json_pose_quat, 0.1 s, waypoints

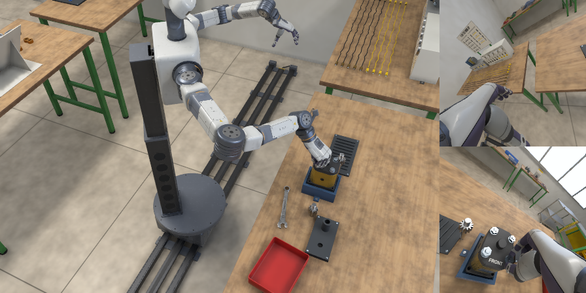R 535 -497 180, -1 0 -100, 69 -73 0, 4, tips 15 34 124, 16 60 126, 7 44 66, -10 41 58, -21 40 53. L 590 205 298, 0 0 -100, -100 0 0, 96, tips 15 12 123, 21 -106 124, 4 -106 125, -13 -107 122, -28 -104 102. Base. Camera 9 -1438 1372, 9 68 -73, 99 -17 -3
{"right": {"position": [0.535, -0.497, 0.180], "rotation": [0.001, 0.929, 0.369, -0.003], "gripper": 0.004, "thumb": [0.015, 0.034, 0.124], "index": [0.016, 0.060, 0.126], "middle": [0.007, 0.044, 0.066], "ring": [-0.010, 0.041, 0.058], "little": [-0.021, 0.040, 0.053]}, "left": {"position": [0.590, 0.205, 0.298], "rotation": [0.000, 0.707, -0.707, 0.000], "gripper": 0.096, "thumb": [0.015, 0.012, 0.123], "index": [0.021, -0.106, 0.124], "middle": [0.004, -0.106, 0.125], "ring": [-0.013, -0.107, 0.122], "little": [-0.028, -0.104, 0.102]}, "base": [0.000, 0.000, 0.000]}

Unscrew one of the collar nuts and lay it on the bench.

{"right": {"rotation": [-0.001, 0.734, 0.679, 0.000], "gripper": 0.000, "thumb": [0.016, 0.047, 0.120], "index": [0.018, 0.045, 0.120], "middle": [0.007, 0.044, 0.063], "ring": [-0.010, 0.041, 0.057], "little": [-0.021, 0.041, 0.051]}, "base": [0.000, 0.000, 0.001]}
